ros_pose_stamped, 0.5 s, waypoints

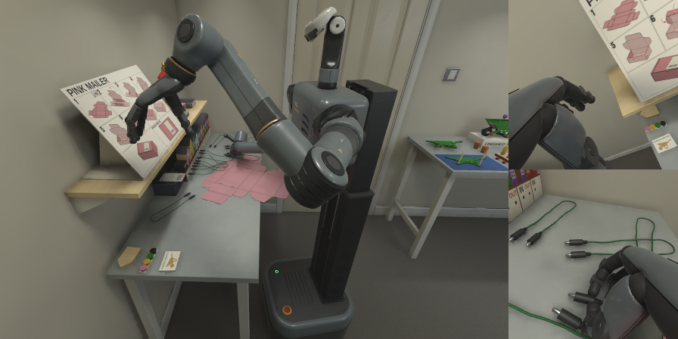R 356 -639 -1, 44 -14 -89, -40 -91 -6, 1, tips 18 32 107, 25 55 108, 6 44 72, -13 40 64. L 556 241 523, 0 0 -100, -100 0 0, 96, tips 17 13 122, 29 -106 123, 6 -107 125, -18 -107 121. Base. Camera 428 817 743, -13 -85 -51, -99 15 0
right_pose: {position: {x: 0.3562, y: -0.6386, z: -0.0012}, orientation: {x: 0.948, y: -0.208, z: 0.238, w: 0.021}}
right_gripper: {position: 0.0007}
right_thumb: {thumb_x: 0.0177, thumb_y: 0.0320, thumb_z: 0.1068}
right_index: {index_x: 0.0246, index_y: 0.0546, index_z: 0.1085}
right_middle: {middle_x: 0.0056, middle_y: 0.0437, middle_z: 0.0717}
right_ring: {ring_x: -0.0132, ring_y: 0.0403, ring_z: 0.0635}
left_pose: {position: {x: 0.5563, y: 0.2406, z: 0.5227}, orientation: {x: 0.707, y: -0.707, z: -0.001, w: 0.000}}
left_gripper: {position: 0.0960}
left_thumb: {thumb_x: 0.0169, thumb_y: 0.0126, thumb_z: 0.1220}
left_index: {index_x: 0.0291, index_y: -0.1060, index_z: 0.1235}
left_middle: {middle_x: 0.0056, middle_y: -0.1069, middle_z: 0.1246}
left_ring: {ring_x: -0.0180, ring_y: -0.1070, ring_z: 0.1210}
base: {forward: 0.0000, left: 0.0000, turn_left: 0.000}

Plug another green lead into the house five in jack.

right_pose: {position: {x: 0.3562, y: -0.6386, z: 0.0128}, orientation: {x: 0.949, y: -0.207, z: 0.236, w: 0.017}}
right_gripper: {position: 0.0000}
right_thumb: {thumb_x: 0.0180, thumb_y: 0.0344, thumb_z: 0.1069}
right_index: {index_x: 0.0247, index_y: 0.0512, index_z: 0.1066}
right_middle: {middle_x: 0.0056, middle_y: 0.0438, middle_z: 0.0678}
right_ring: {ring_x: -0.0132, ring_y: 0.0413, ring_z: 0.0595}
left_pose: {position: {x: 0.5563, y: 0.2406, z: 0.5227}, orientation: {x: 0.706, y: -0.708, z: -0.001, w: 0.000}}
